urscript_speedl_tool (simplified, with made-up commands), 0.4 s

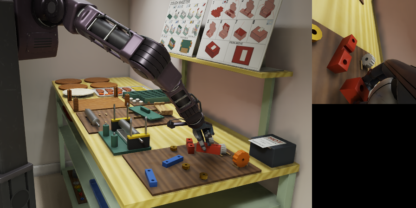R 192 430 1016, 36 93 -12, 32 0 95, 18, tips 13 24 104, 20 54 106, 5 54 105, -8 34 52, -17 34 47. Base. Camera 486, 1 26 97, 100 -3 0

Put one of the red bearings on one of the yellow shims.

speedl(in_tool([0.119, 0.058, -0.187, -0.12, 0.00, -0.30]), a=5)
rq_move(245)
set_thumb([0.000, 0.000, 0.000])
set_index([0.000, 0.000, 0.000])
set_middle([0.000, 0.000, 0.000])
set_ring([0.000, 0.000, -0.004])
set_little([0.000, 0.001, -0.004])
set_base([0.000, 0.000, 0.000])
